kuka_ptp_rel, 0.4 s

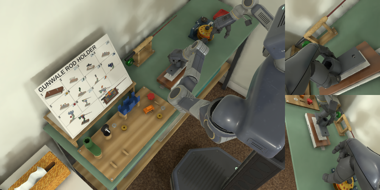R joints 93 57 -73 89 86 -83 -56, 404 -419 174, 0 0 -100, 71 71 0, 42, tips 15 8 125, 15 86 126, 6 43 75, -10 40 66, -21 39 60. L joints -30 54 -55 48 6 -75 74, 505 -195 75, 0 0 -100, -100 0 0, 42, tips 15 -17 124, 23 -74 125, 6 -73 125, -10 -43 56, -22 -42 50. Torso joints 660. Base. Camera 22 683 1252, 35 -42 -83, -77 -64 0

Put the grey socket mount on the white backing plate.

R: PTP_REL {A1 -0.01, A2 0.00, A3 -0.01, A4 0.04, A5 -0.02, A6 0.01, A7 0.05}
R: GRIP(42.1)
L: PTP_REL {A1 0.76, A2 -0.74, A3 -0.17, A4 0.59, A5 -0.32, A6 1.33, A7 -0.22}
L: GRIP(27.4)
